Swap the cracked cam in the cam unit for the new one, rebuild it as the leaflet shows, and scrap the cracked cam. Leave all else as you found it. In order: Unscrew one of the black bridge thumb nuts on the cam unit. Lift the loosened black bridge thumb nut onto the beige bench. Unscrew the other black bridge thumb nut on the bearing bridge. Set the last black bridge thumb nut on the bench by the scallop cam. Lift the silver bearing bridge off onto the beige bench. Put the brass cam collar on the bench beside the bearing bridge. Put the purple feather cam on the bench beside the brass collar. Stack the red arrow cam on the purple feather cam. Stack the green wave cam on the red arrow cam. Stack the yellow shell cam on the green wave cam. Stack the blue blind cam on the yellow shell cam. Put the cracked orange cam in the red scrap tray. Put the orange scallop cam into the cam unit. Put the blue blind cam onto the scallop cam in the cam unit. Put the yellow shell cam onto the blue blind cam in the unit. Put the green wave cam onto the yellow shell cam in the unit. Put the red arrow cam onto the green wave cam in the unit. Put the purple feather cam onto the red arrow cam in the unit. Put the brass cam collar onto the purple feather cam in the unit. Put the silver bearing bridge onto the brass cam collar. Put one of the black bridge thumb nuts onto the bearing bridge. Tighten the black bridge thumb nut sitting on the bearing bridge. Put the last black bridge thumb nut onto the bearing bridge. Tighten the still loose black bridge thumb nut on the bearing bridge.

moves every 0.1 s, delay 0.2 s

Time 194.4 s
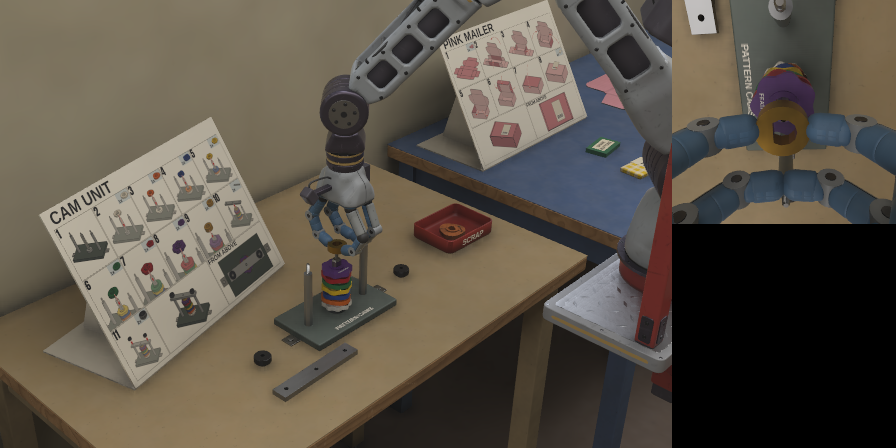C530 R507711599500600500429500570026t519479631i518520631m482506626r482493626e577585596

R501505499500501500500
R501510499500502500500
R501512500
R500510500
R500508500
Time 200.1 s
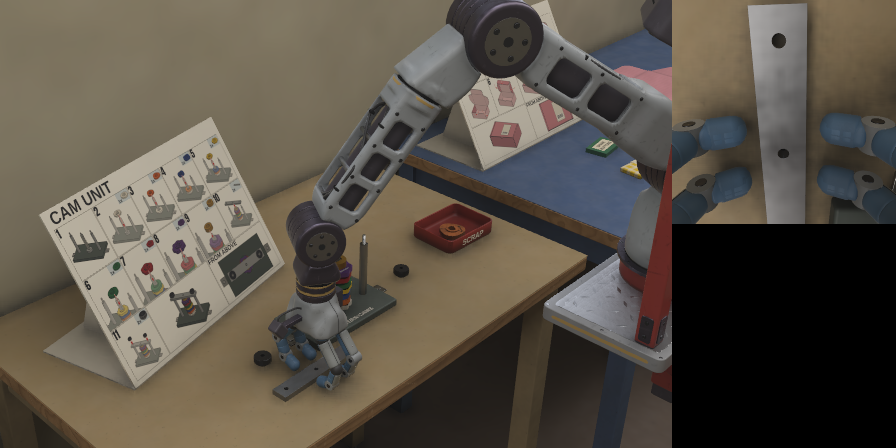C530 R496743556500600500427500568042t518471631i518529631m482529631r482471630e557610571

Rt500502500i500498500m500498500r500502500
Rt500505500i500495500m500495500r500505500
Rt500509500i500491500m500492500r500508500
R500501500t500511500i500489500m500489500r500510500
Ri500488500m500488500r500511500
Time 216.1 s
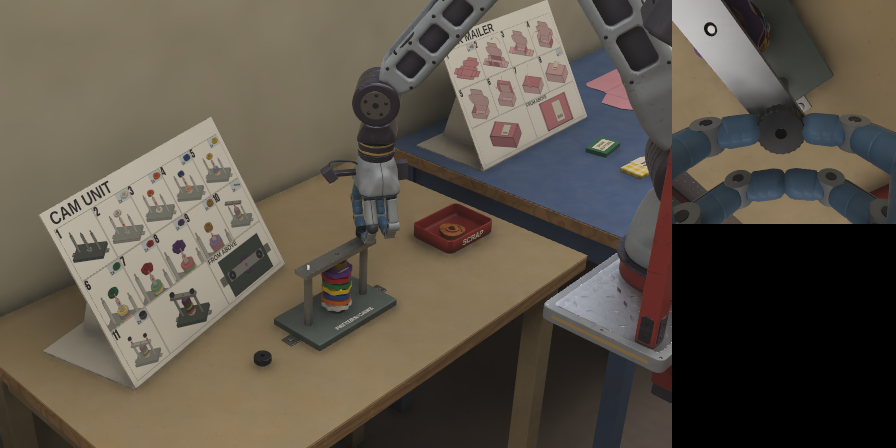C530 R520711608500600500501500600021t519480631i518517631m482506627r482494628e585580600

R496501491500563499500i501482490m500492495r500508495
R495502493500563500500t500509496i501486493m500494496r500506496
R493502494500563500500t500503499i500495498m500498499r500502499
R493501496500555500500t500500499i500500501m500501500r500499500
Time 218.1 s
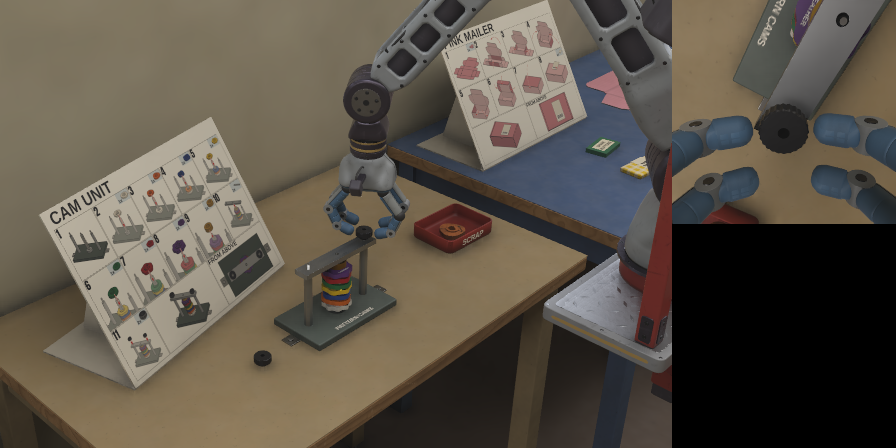C530 R515711613500600501400500491034t518475631i518525630m482525631r482476630e582582602

R492500495500437500500
R493500493500437500500
R494500492500437500500
R496500492500437500500
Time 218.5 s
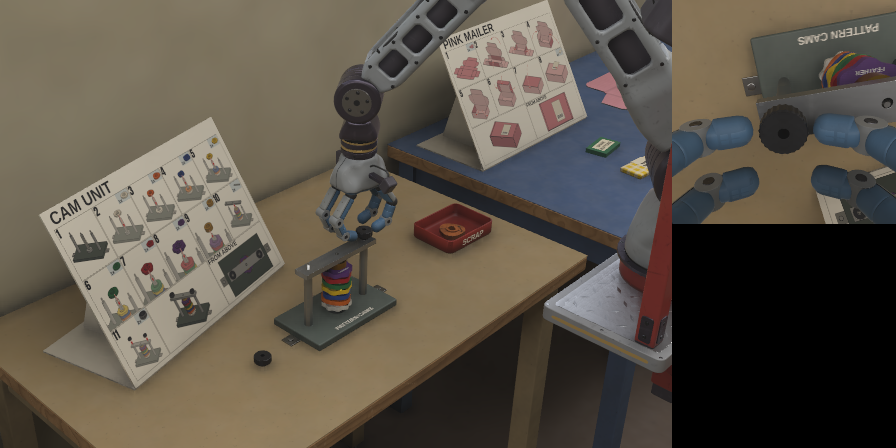C530 R512711611500600500436500423034t518475631i518525630m482525631r482476630e580583601

R498500491500437501500
R500500490499437500500
R503499490500437500500
R505500492500438500500t500502500i500499500m500498500r500501500
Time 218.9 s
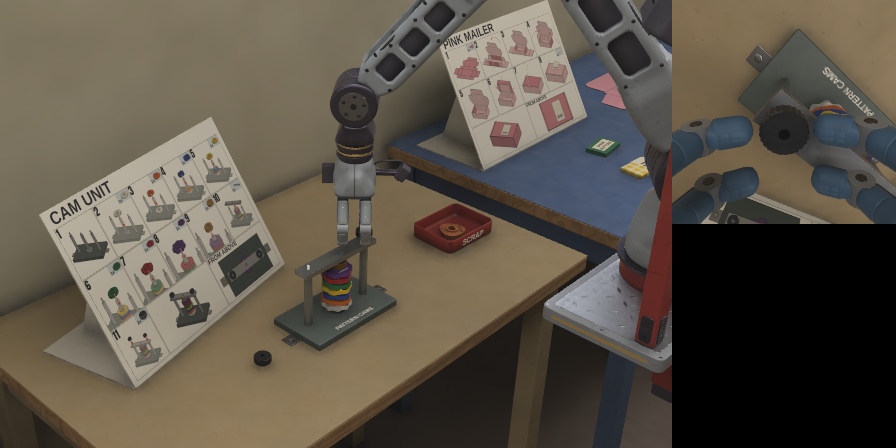C530 R511711606500600500531500405034t518475631i518525630m482525631r482476630e580584599

R507500493500438500500t500505500i500495500m500495500r500505500
R507501495500441500500t500508500i500492500m500491500r500508500
R505500497500461500500t500510500i500489501m500489500r500511501
R502500499t500498499i500500499m500499499r500500499
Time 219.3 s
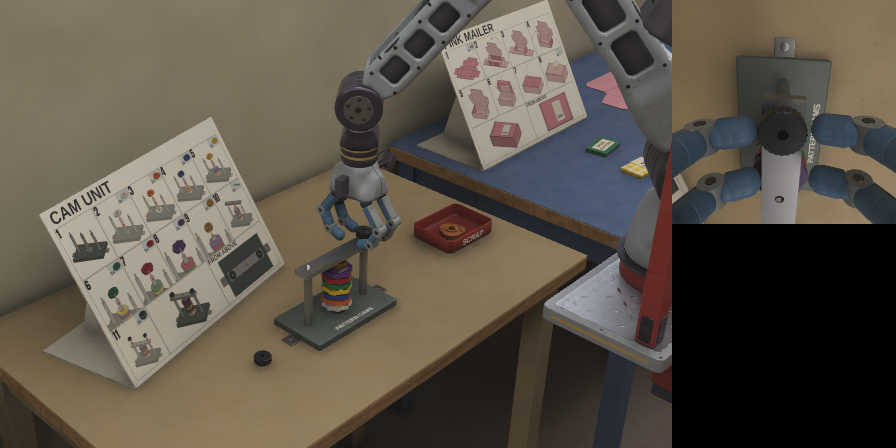C530 R514711604500600500592500460025t518480631i518520631m482519631r482481630e581582598

Rt500501497i500495496m500497496r500503497
Rt500505495i500489492m500493494r500507494
R499500500499504500500t500509495i500487493m500489493r500511494
R496499502500525500500m500492496r500508496
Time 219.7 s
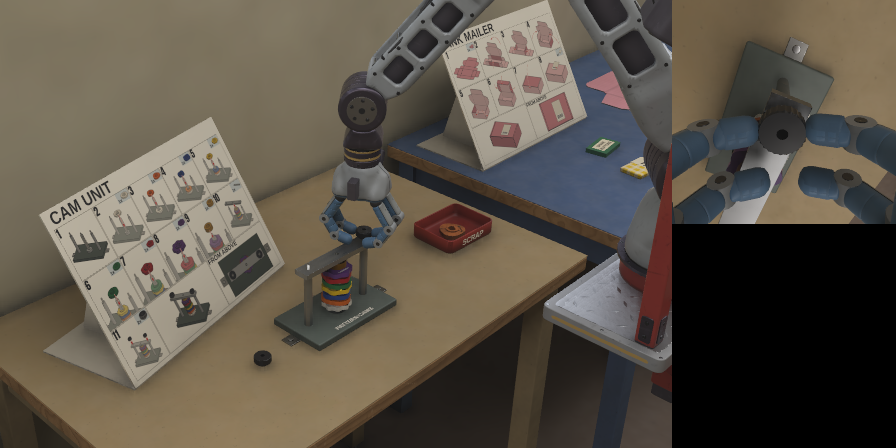C530 R514711604500600500594500465023t518480630i518519629m482514627r482485628e581582598

R493499504500548500500t500511496i500484494m500492498r500508498
R493499506500560500500t500512496
R494500508500563500500i500483493
R496500509501563500500m500496499
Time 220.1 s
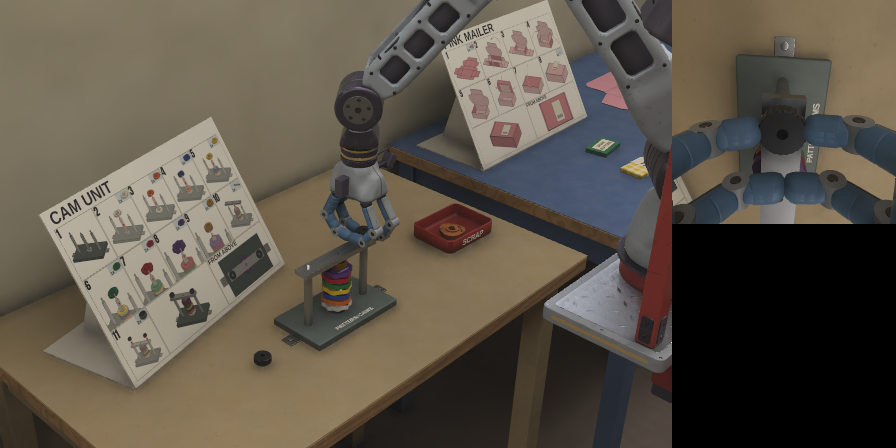C530 R512711606500600499552500415022t518481631i518519630m482506625r482493625e580583599

R498501510501563500500
R501501510500563500500
R503501509500563500500
R505501508500563500500
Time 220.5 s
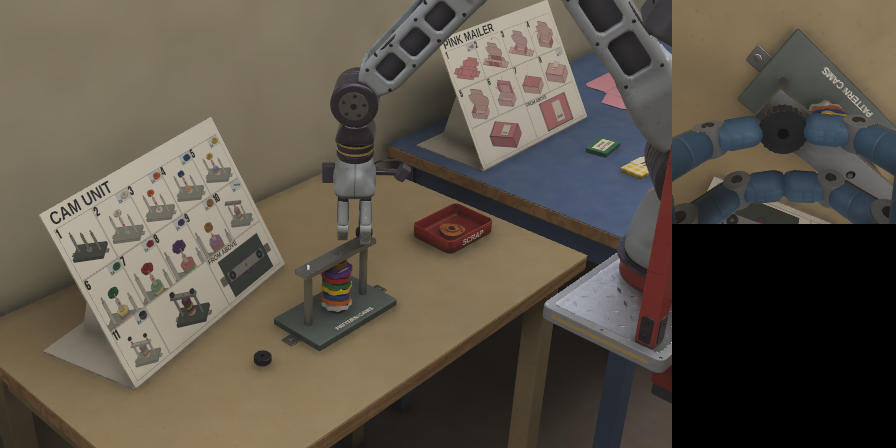C530 R511711609500600500466500406022t518481631i518519631m482506625r482493626e580584600

R506501507500563500500
R508501506500563500500
R509500504500563499500
R510500502500563499500
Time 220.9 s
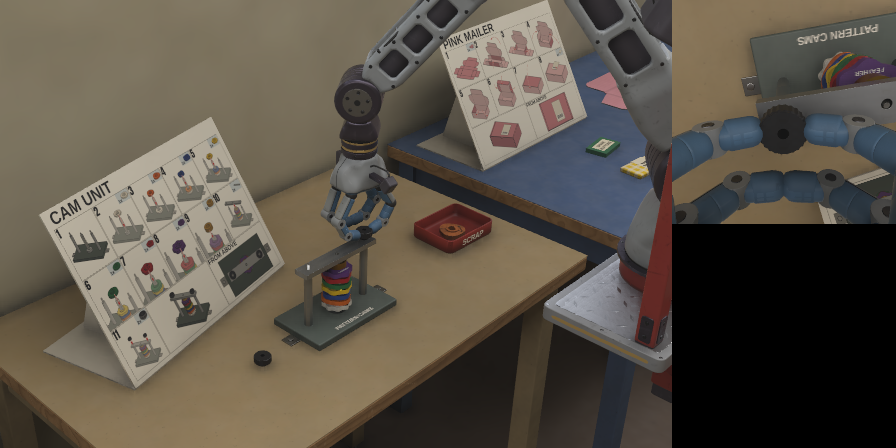C530 R514711612499600500409499458022t518481631i518519631m482506625r482493626e581583602

R510501500501563500500
R509501498501563500500
R509500496500563500500
R507501494500563500500t501511494i500482490
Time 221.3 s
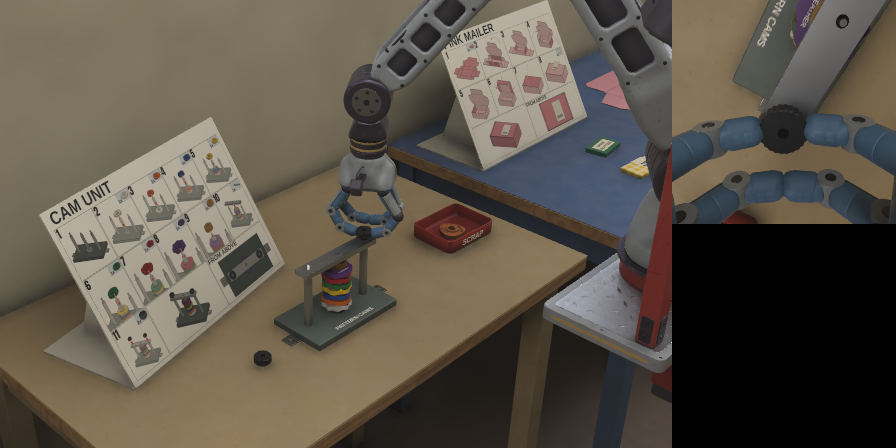C530 R518711612500600500416500554022t518481631i518519631m482506625r482493626e583581601

R506501492500563499500
R504500491500563499500
R502500491500563500500
R500501491500563500500
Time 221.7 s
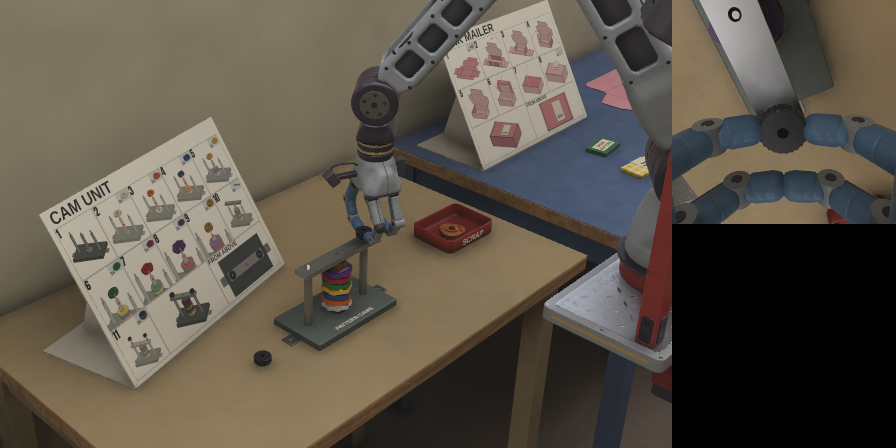C530 R520711609501600500479500598022t519481631i518519631m482506625r482493626e585580600

R498501491500563500500
R496500492500563500500
R494500493500563500500t500509496i500487494m500497499
R492500495500563500500t500503498i500495498m500499499r500501499
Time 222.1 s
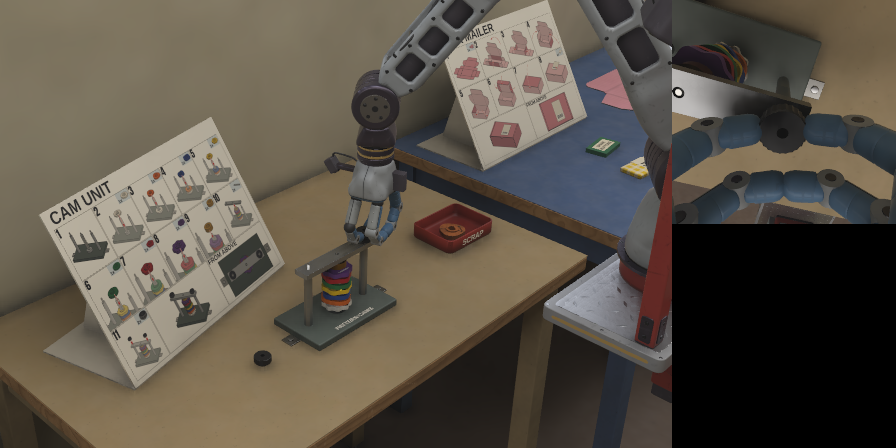C530 R519711605500600500571500570022t519481631i518518630m482506625r482493626e584580598

R492500497500555500500t500499500i500500501m500501500r500499500
R498501499500514500500i500501500
R505501502500468500500m500501500r500499500
R508500504500442500500t500499500i500501499m500501500r500499500
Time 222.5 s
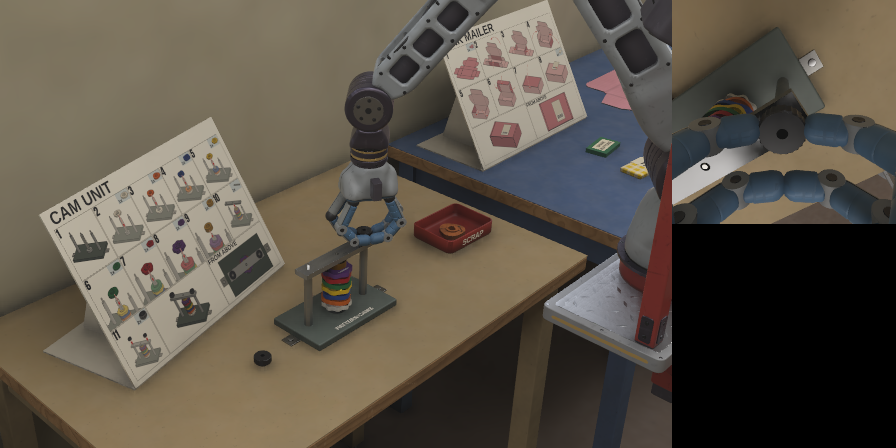C530 R517711604500600500595500532025t519479631i518520631m482507626r482492626e583581598

R507500506500437500500t500497499i500503499m500503500r500497500
R506500507499437500500t500494499i500507500m500510502r500490502
R504500509499437500500i500508500m500515503r500486503
R502500510500437500500t500498500i500505500m500514504r500487503
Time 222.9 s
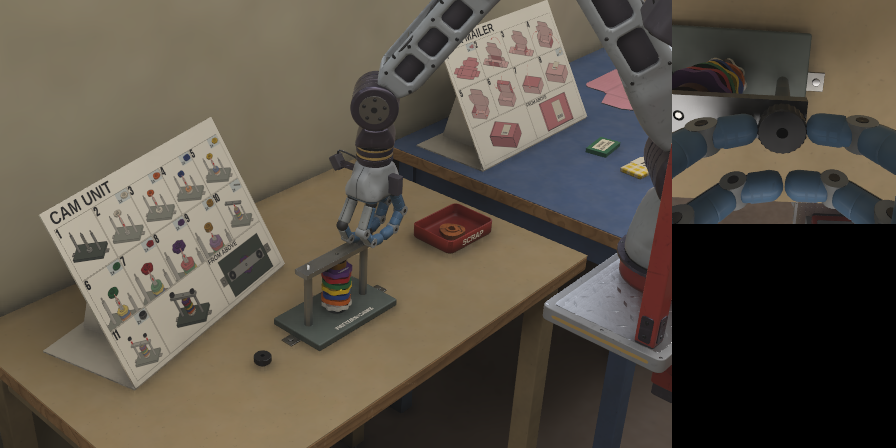C530 R520711606500600500545500589031t519476631i518523630m482510626r482489627e585580599

R499500510500437500500t500501500i500501500r500492502
R497500509500437500500i500498500m500505502r500496502
R496500508500437500500r500498501
R494500507500437500500
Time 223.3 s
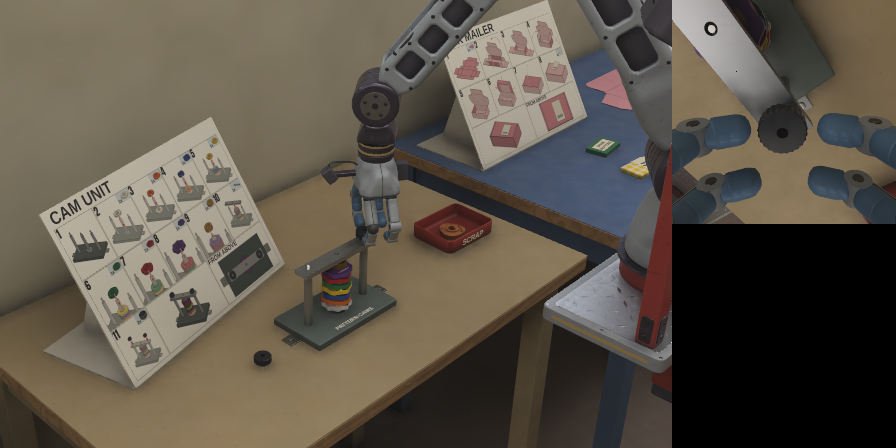C530 R520711610500600500458500591037t519474630i518527631m482524630r482477630e584581601

R492500506500437500500i500499500
R491500504499437500500
R491500502499437500500
R490500500500437500500
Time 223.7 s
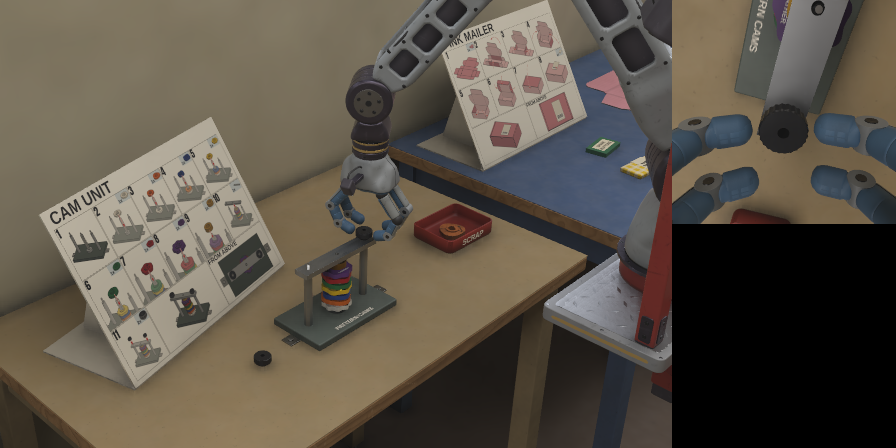C530 R517711612500600500403500524035t519475630i518525631m482525630r482476630e583582602

R491500497500437500500
R491500495500438500500
R492500494500438500500
R494500492500437500500
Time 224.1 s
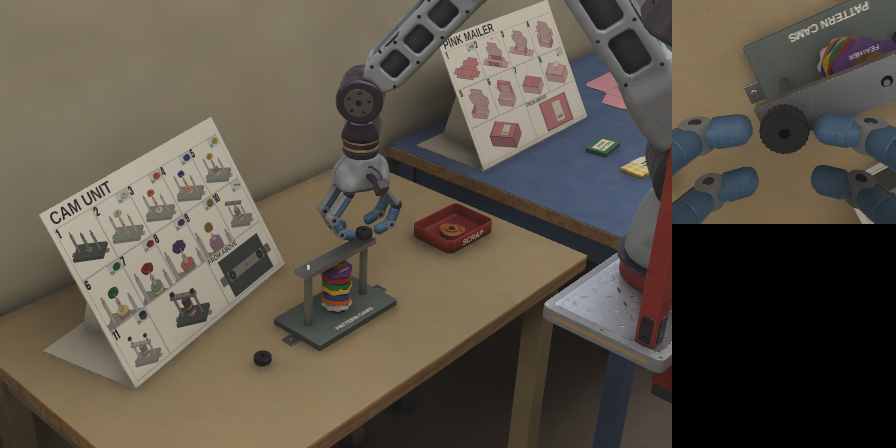C530 R512711611500600500428500431035t519475630i518525631m482525630r482476630e581583601

R496500491499437500500
R499500491499437500500
R501500491500437501500
R503500491500437501500
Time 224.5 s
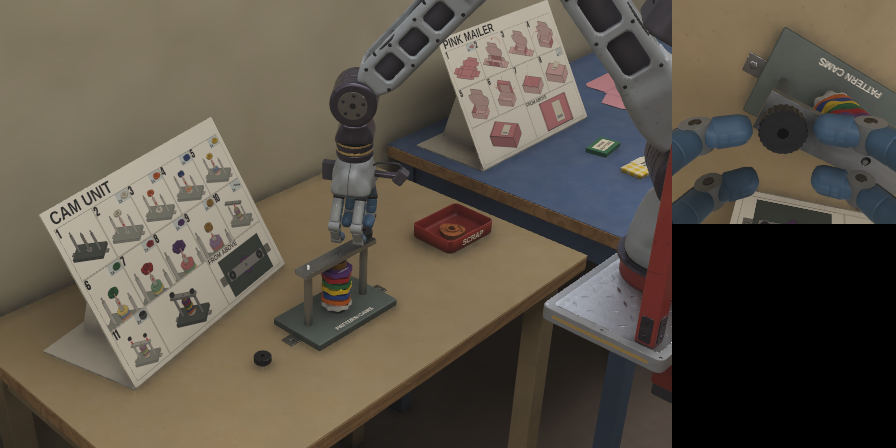C530 R511711608500600500498500400035t519475630i518525631m482525630r482475630e579584600

R504500491500437500500t499502500i500498500m500499500r500501500
R506500493500437500500t499506500i500495500m500495500r500505500
R507500494500441500500t500509500i500492500m500492500r500508500
R505500497500462500500t500510500i500490500m500489500r500511500
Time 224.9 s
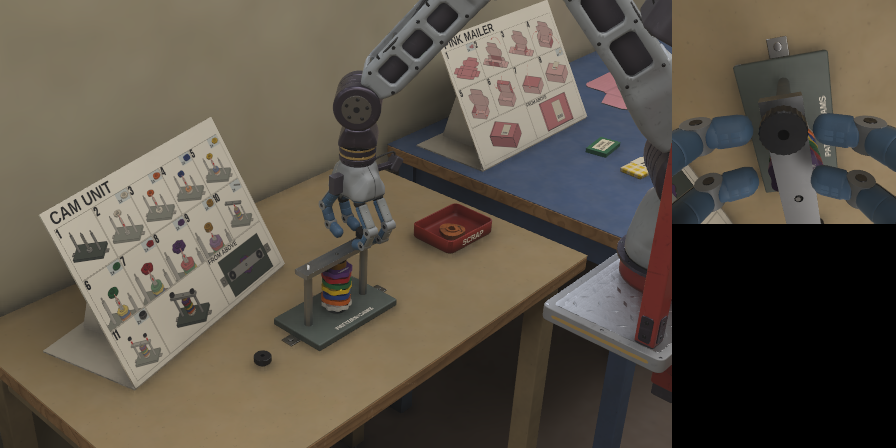C530 R513711605500600500577500436031t518477630i518523631m482524630r482477630e581583598

Rt500498500i500499500m500500499r500500499
Rt500500497i500494496m500497497r500503497
R501501500500500500500t500505495i500488492m500493494r500507494
R500500500t500508495i500486492m500489494r500511494
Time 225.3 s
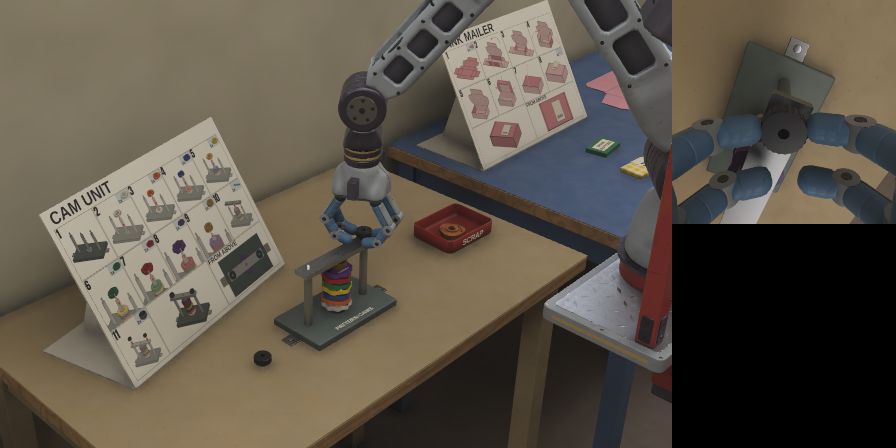C530 R514711604500600500594500465024t518479630i518520630m482517629r482484629e582582598

hold
Rt500511496i500484493m500492498r500508498
Rt500512496
R498499501500513500500i500483493
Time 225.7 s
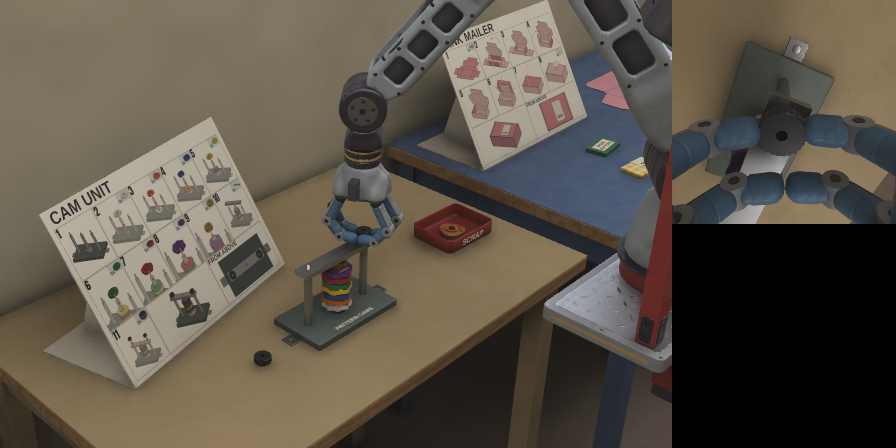C530 R514711604500600500594500465023t518480629i518519629m482507624r482493624e582582598

R495500502500537499500i500482492r500504499
R493501505500556499500
R493501507500562500500
R495501508500563500500
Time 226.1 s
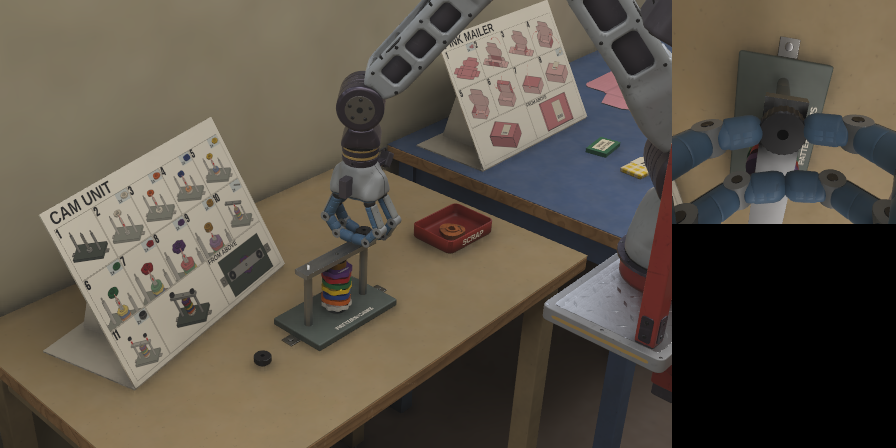C530 R513711605500600500570500428022t518481631i518519631m482507626r482494626e580583598

R497501509500563500500
R499501510500563500500
R501500510500563500500
R503500509500563500500
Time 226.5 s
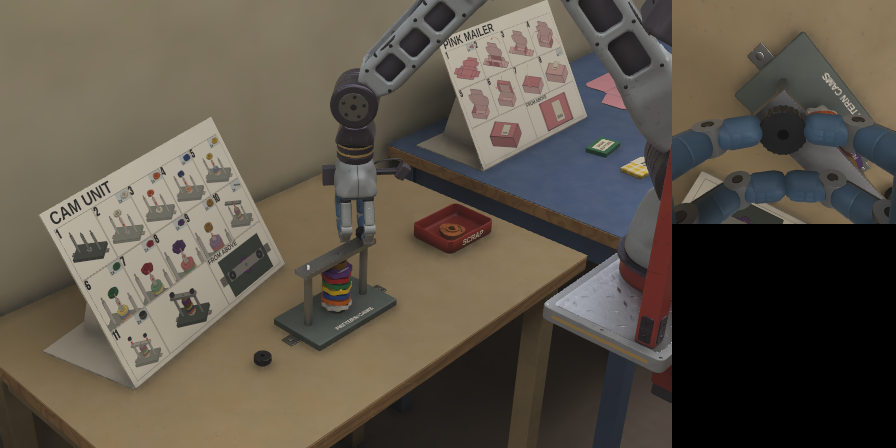C530 R511711608500600500487500401022t518481631i518519631m482507626r482494626e580584600

R505501508500563500500
R507501507500563500500
R509500505500563500500
R510500503500563500500
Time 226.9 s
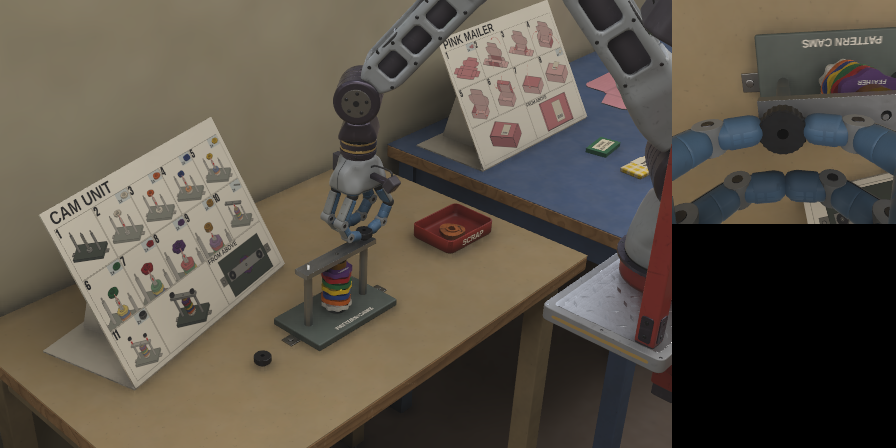C530 R513711612500600500415500448022t518481631i518519631m482507626r482494626e581583602

R510501501500563499500
R510501499500563499500
R509500497500563499500
R508500495500563500500
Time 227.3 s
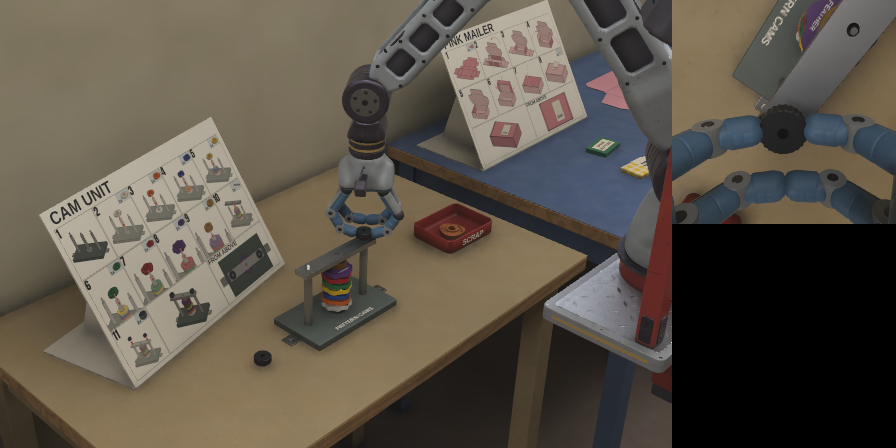C530 R517711612500600500406500534022t518481631i518519631m482507626r482494626e583582602

R507501493501563500500
R505501492501563500500
R503501491500563500500
R501501491500563500500
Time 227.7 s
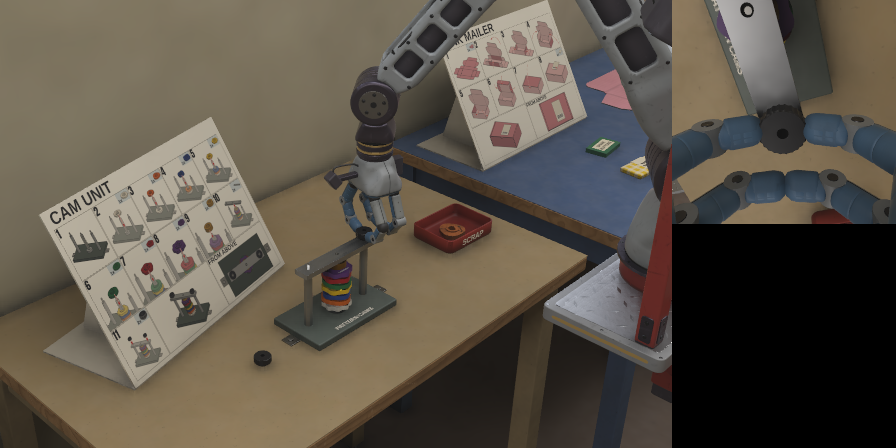C530 R520711609500600501468499595022t518481631i518519631m482507626r482494626e585580600

R499501490500563500500
R497501491500563500500
R495501492500563500500
R493501494500563499500t500506497i500491496m500498499r500502499
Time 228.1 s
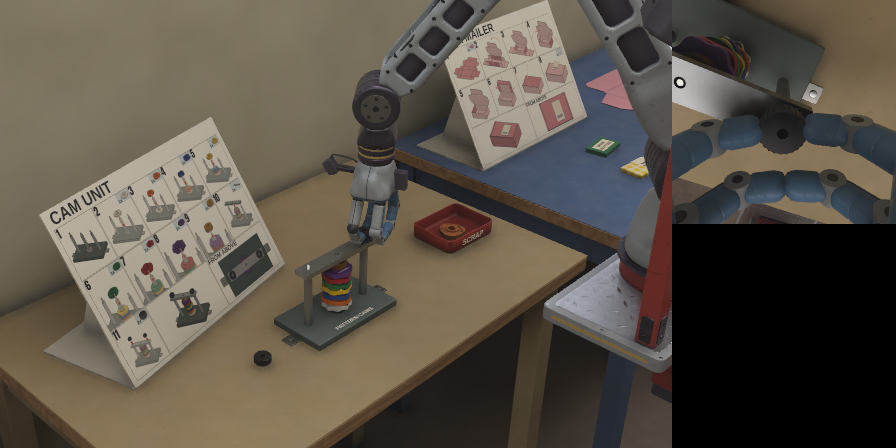C530 R519711606500600500554500584022t518481631i518518631m482507626r482494626e584580599

R492500495500563500500t500501500i500499500m500499500r500501500
R495501498500536500500t500499500i500501500m500501500r500499500
R502501500499489500500
R507501503499452500500t500499500m500502500r500498500
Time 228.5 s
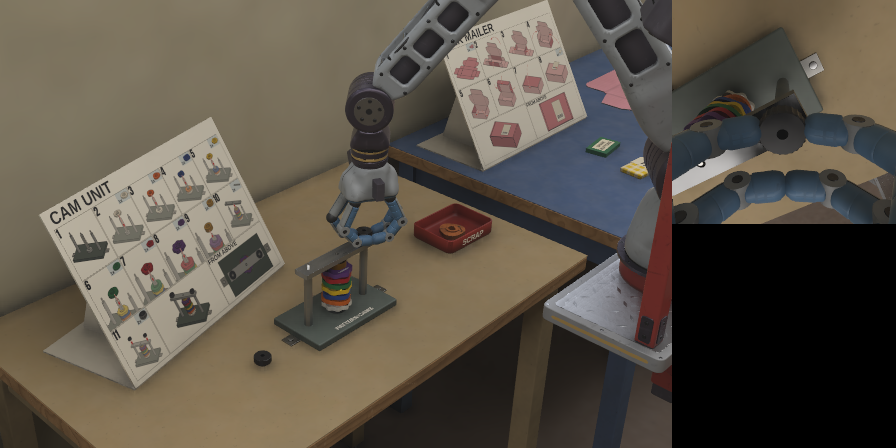C530 R517712604500600500597500525025t518479631i518520631m482508626r482493626e583581598

R508500505500439500500t500499500i500501500
R507500507500437500500t500496499i500504499m500505500r500495500
R505500509500437500500t500493499i500509499m500513502r500487502
R503500510500437500500m500514503r500486503
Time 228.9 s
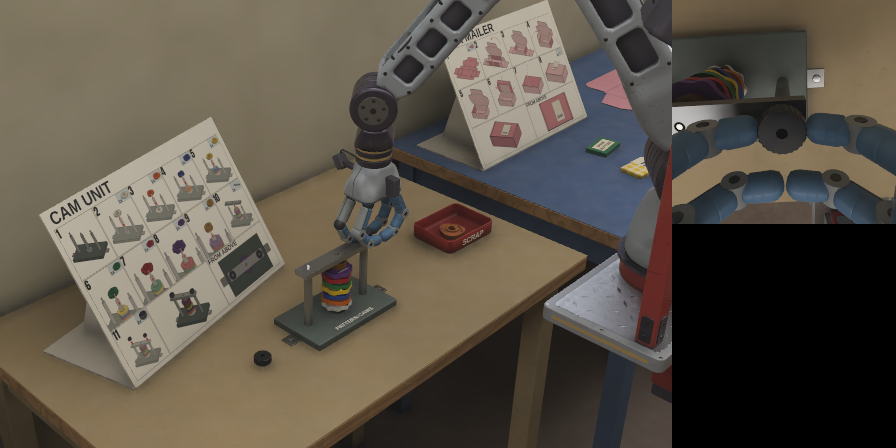C530 R520712606500600500545500589030t518476631i518522631m482511626r482490626e584581599

R500500510500437500500t500499500i500503500m500511504r500488504
R498499509499437500500t500502500i500499500m500506503
R497500508499437500500i500497500
R495500508500437500500m500502501r500498501
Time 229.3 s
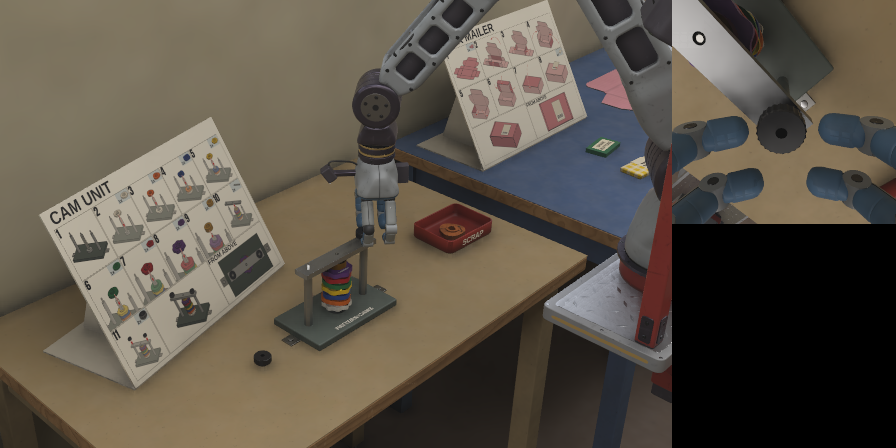C530 R520712609500600500469500595038t518473630i518527631m482523630r482477630e584581600

R493500507500437500500
R491500505500437500500m500501500
R490500503500437500500
R490500500500437500500
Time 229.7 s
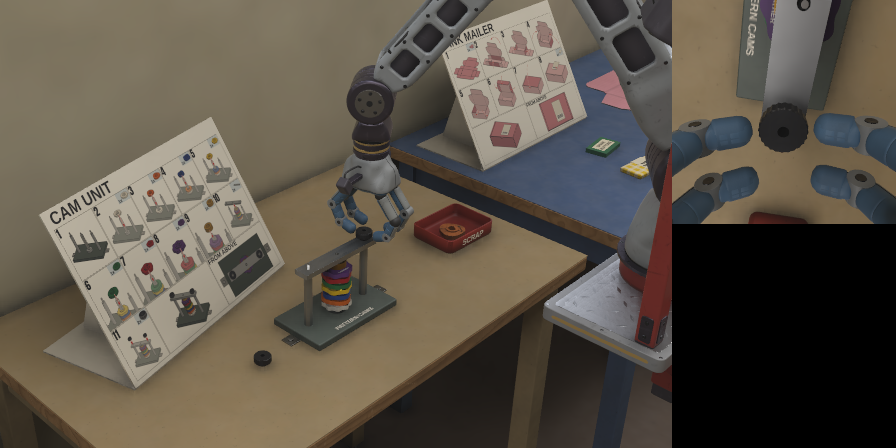C530 R517712612500600500403500524035t518475630i518525630m482525631r482475631e583582602

R491500498500437500500
R492500496499437500500
R492500495499437500500
R493500493500437500500
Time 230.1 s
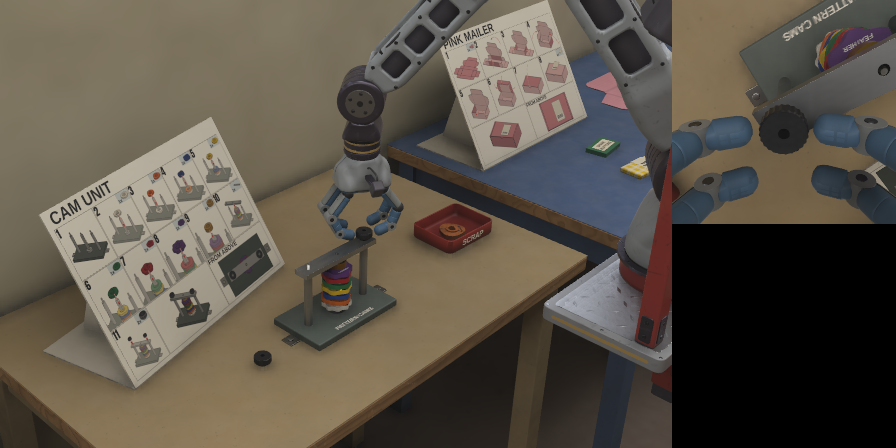C530 R513711612500600500414500448035t518475630i518525630m482525631r482475631e581583601

R495500492500437501500
R497500491500437501500
R499500490500437500500
R501500490500437500500
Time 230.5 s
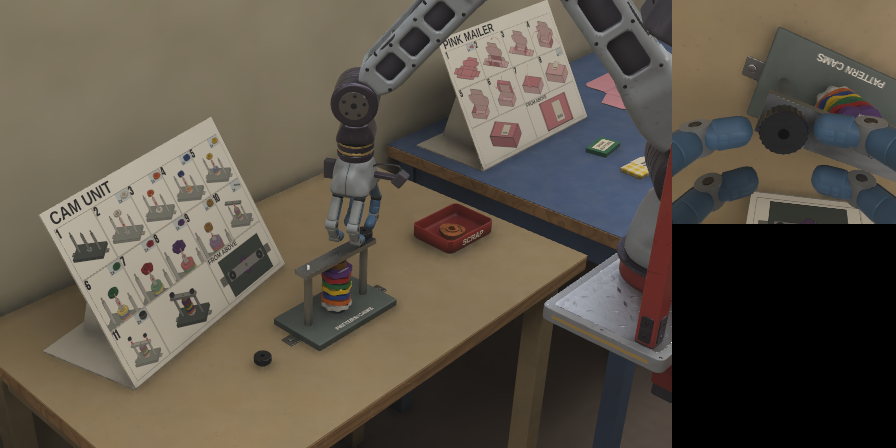C530 R511712609499600500487500401035t518475630i518525630m482525631r482475631e580584600

R503500491500438500500
R506500493500438500500t500504500i500497500m500497500r500504500
R508500494500437500500t500507500i500493500m500493500r500507500
R507500496500450500500t500510500i500490500m500490500r500510500
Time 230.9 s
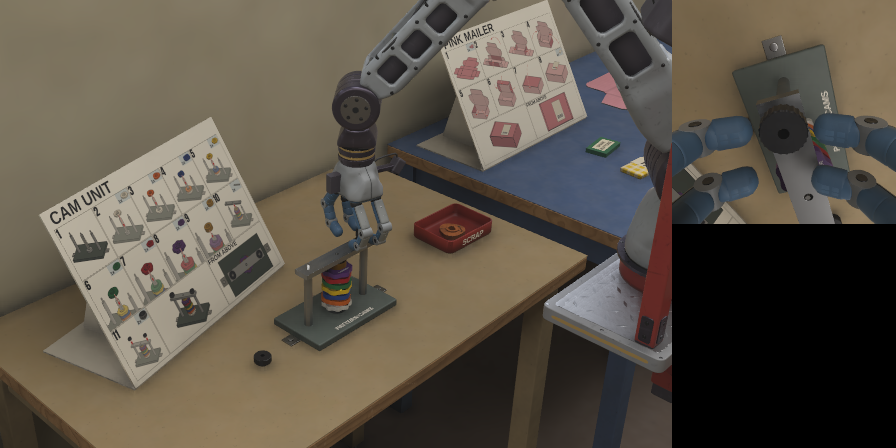C530 R513712605500600500577500436031t518477630i518524630m482524631r482477631e580583598

R503500497500474500500t500510500i500489500m500489500r500507500
R501500499t500496500i500501500m500495500r500505500
Rt500497499i500498499m500500499r500501500
Rt500502497i500492496m500496497r500505497
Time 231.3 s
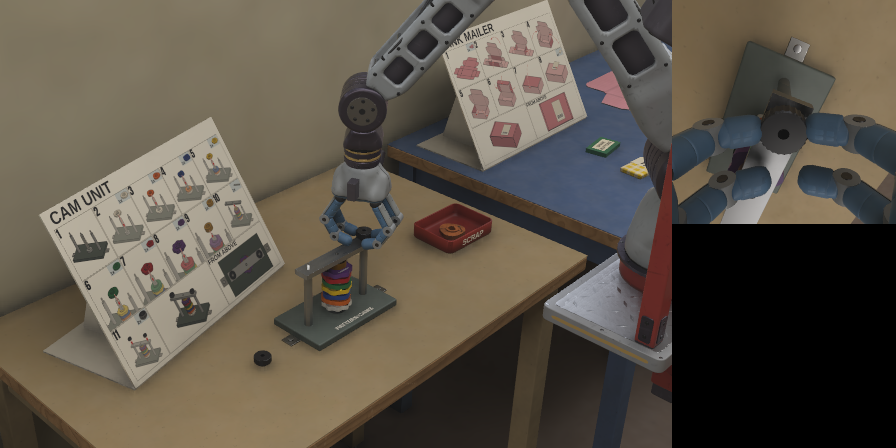C530 R514711604500600500594500466023t518481632i518520632m482514631r482485631e582582598

R498501501500514500500t500508496i500486493m500490494r500511494
R495500503500537500500t500510495i500483491m500486493r500514492
R493500505500555500500m500490494r500510494
R493500507500562500500t500512495i500481491m500492497r500508497
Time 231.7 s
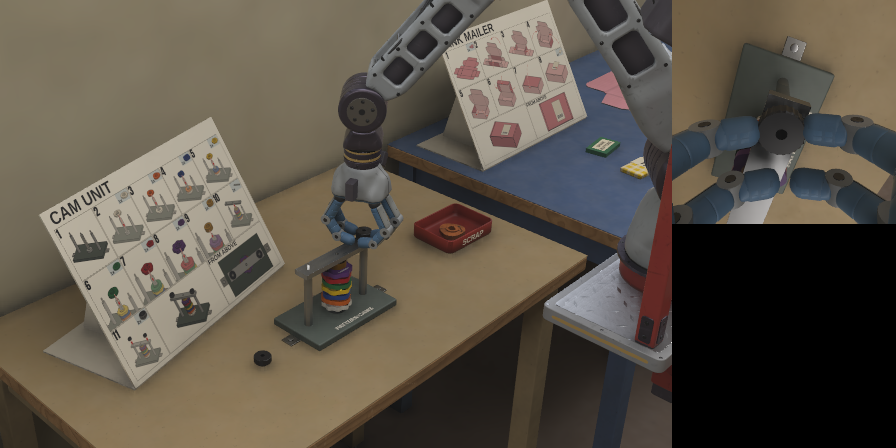C530 R513712604500600500583500445022t518480630i518518630m482507626r482494626e581583598

R495500509500563500500
R497500510500563500500
R499500510500563500500
R501500510500563500500
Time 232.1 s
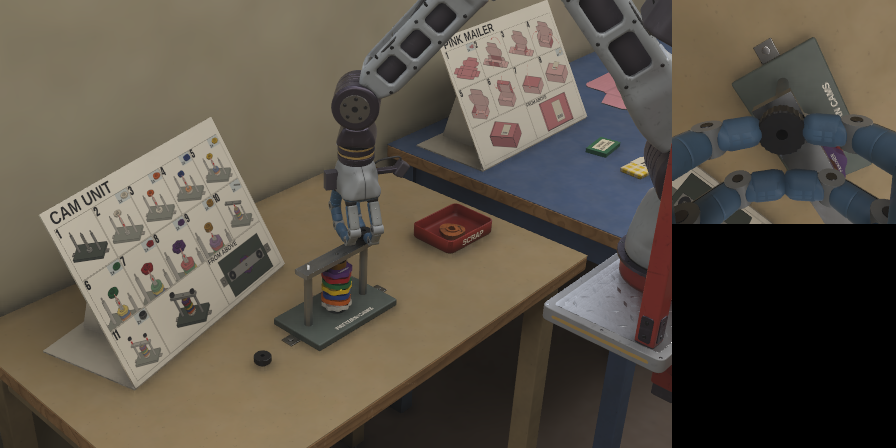C530 R511712607500600500510500401021t518481631i518518631m482506627r482494627e580584599

R504500509500563500500
R506500509500563500500
R507501507500563500500
R509501505500563500500
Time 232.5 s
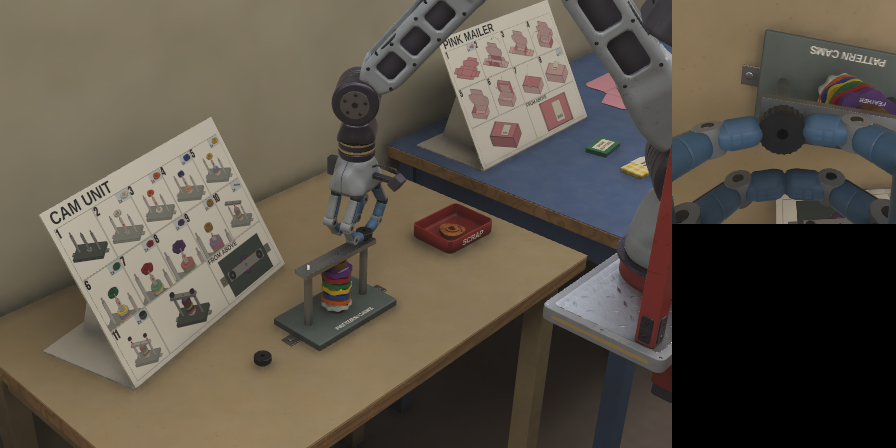C530 R512711611500600500428500430021t518481631i518518631m482506627r482494627e580583601

R510500503500563499500
R510500501500563499500
R510500499500563500500
R510500497500563500500
